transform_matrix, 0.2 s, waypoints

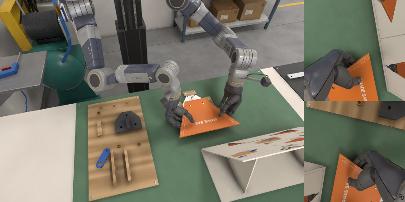R 536 127 36, 44 67 -59, -14 -60 -79, 30, tips 15 24 124, 21 69 125, 4 69 125, -12 70 122, -28 72 109. L 536 281 40, 43 -66 -61, 13 -62 77, 30, tips 15 -24 125, 21 -69 126, 4 -69 125, -12 -70 122, -27 -72 109. Base. Camera 909 -79 699, -61 11 -78, 22 98 -3
right matrix: 0.888 -0.139 0.438 0.536 -0.427 -0.602 0.675 0.127 0.170 -0.786 -0.594 0.036; gripper: 0.030; thumb: 0.015 0.024 0.124; index: 0.021 0.069 0.125; middle: 0.004 0.069 0.125; ring: -0.012 0.070 0.122; little: -0.028 0.072 0.109
left matrix: 0.892 0.133 0.432 0.536 0.414 -0.625 -0.662 0.281 0.182 0.769 -0.612 0.040; gripper: 0.030; thumb: 0.015 -0.024 0.125; index: 0.021 -0.069 0.126; middle: 0.004 -0.069 0.125; ring: -0.012 -0.070 0.122; little: -0.027 -0.072 0.109
base: 0.000 0.000 0.000

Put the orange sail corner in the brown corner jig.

right matrix: 0.888 -0.139 0.439 0.536 -0.428 -0.602 0.675 0.126 0.170 -0.787 -0.593 0.036; thumb: 0.014 0.025 0.124; index: 0.021 0.069 0.126
left matrix: 0.892 0.133 0.433 0.535 0.415 -0.625 -0.661 0.281 0.183 0.769 -0.613 0.040; index: 0.021 -0.068 0.125; middle: 0.004 -0.069 0.126
